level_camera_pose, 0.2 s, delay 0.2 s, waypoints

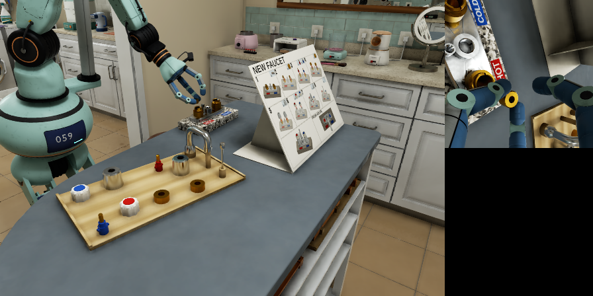R -84 333 1043, 67 71 -23, 7 -37 -93, 25, tips 0 -18 149, 22 13 146, -17 8 147. Camera 1292, 0 45 89, 100 0 0
R479583511567571477507463407025t500500500i500500500m500500500

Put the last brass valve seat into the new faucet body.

R480586516567572479509464407010t500503499m503496498
